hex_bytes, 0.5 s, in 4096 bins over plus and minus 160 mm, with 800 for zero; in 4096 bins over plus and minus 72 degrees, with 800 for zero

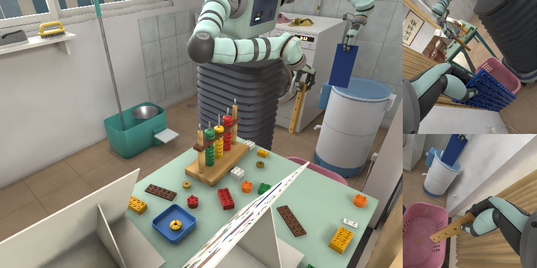R 370 430 942, 2 100 6, 97 -4 26, 6, tips 14 29 104, 20 47 105, 5 47 105. L 707 404 1340, 0 100 0, 59 0 81, 1, tips 13 -32 104, 21 -45 105, 5 -45 105. Base. Camera 1320, -1 55 83, 100 3 0

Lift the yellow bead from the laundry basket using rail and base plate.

74193DC988237BA997FFF7FC7F48038007EB7F28008008007CC46EB6B7FC7FD7D0FFF8017E77F37FF80C7F4800800800800800800
